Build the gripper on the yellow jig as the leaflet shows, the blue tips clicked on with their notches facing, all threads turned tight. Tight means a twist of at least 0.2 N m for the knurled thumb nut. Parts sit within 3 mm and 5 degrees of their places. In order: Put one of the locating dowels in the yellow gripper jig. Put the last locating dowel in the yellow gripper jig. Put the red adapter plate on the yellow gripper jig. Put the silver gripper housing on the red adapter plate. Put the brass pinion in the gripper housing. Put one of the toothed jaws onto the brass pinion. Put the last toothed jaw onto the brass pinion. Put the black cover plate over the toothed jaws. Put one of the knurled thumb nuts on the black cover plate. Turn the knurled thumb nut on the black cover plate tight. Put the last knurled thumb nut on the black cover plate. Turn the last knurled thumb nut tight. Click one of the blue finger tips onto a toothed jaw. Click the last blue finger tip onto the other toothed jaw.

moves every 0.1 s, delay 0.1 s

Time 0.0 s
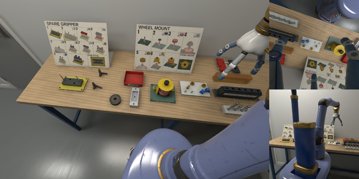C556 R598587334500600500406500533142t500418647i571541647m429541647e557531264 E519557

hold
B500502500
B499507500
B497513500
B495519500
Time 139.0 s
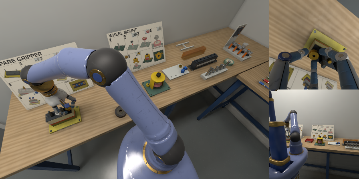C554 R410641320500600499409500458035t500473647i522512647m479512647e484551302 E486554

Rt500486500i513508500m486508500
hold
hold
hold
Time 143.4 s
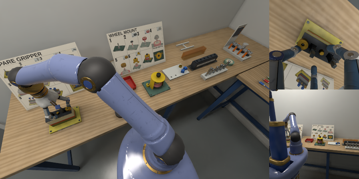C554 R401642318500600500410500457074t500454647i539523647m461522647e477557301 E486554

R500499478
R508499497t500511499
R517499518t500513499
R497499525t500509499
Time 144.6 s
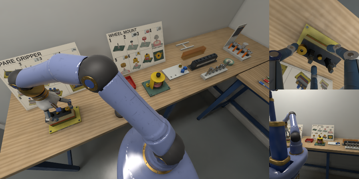C554 R402642314501600500409500457080t500446647i539523647m461522647e478555300 E486554

R517500518t500513499
R497500525t500509499
R471500519t500502500
R478501504t500498501
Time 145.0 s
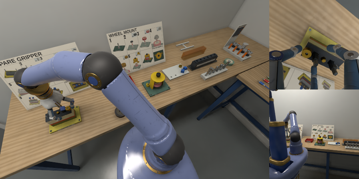C554 R404642318500600499409500458072t500458646i539523647m461522647e479555301 E486554

R501500490
R512498486t500498500
R510500483
R504499477
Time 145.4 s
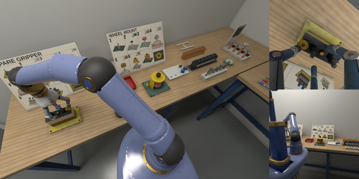C554 R401642318500600500410500457075t500453647i539523647m461522647e477557301 E486554

R499499478
R508499497t500511500
R516500518t500513500
R497500525t500509499
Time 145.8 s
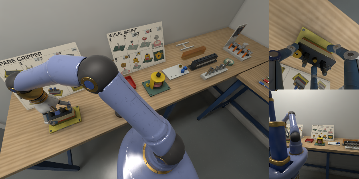C554 R404642313501600499409500458077t500451647i539523647m461522647e480554300 E486554

R472500519t500503500
R478501504t500499500
R500500491t500499500
R512498486t500497500
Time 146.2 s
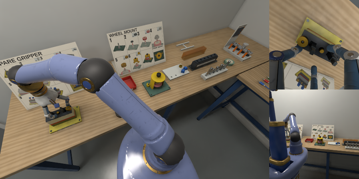C554 R399642320501600499409500458072t500458647i539523647m461522647e476560302 E486554

R511500483
R505499476t500499500
R500499477t500506500
R508500497t500511500
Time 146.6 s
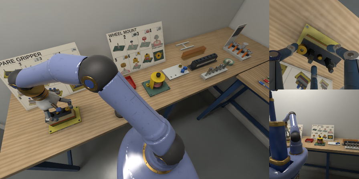C554 R402642314501600500410500457080t500446647i539523647m461522647e478555300 E486554

R520499517t500513499
R518499518t500509499
Rt500502500
Rt500498500
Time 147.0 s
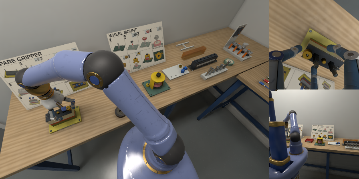C554 R408642317500600499409500458072t500458646i539523647m461522647e482552300 E486554

Rt500496500
R498500502
R480500508
R465500512
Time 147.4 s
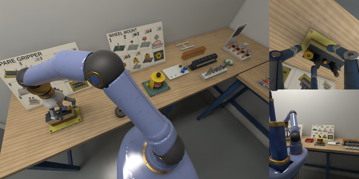C554 R408642317500600499409500458074t500455646i539523647m461522647e482553301 E486554

R478501503
R501500491
R511498486
R510499483
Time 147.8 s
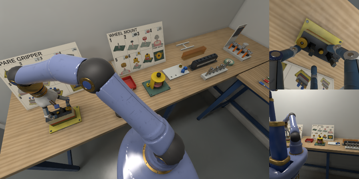C554 R400642319501600499409500458074t500455646i539523647m461522647e476558302 E486554

R503499478t500504500
R499499479t500509500
R508499498t500513500
R518500519t500514500
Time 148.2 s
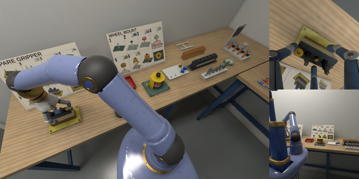C554 R402642312501600499409500458080t500446647i539523647m461522647e478555299 E486554

R503500527t500510499
R481500522t500503499
R483501504t500497500
R498500488t500495500
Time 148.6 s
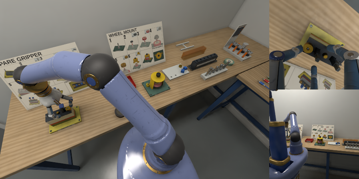C554 R402642321501600499409500458070t500460646i539523647m461522647e478557303 E486554

R506498483
R504499482t500499500
R500499480t500504500
R500500482t500508500
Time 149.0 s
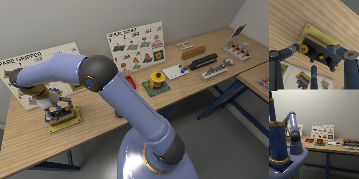C554 R402642317501600499409500458078t500449647i539523647m461522647e478556300 E486554

R508499499t500512500
R516499517t500512499
R501500526t500508499
R481500522t500503499
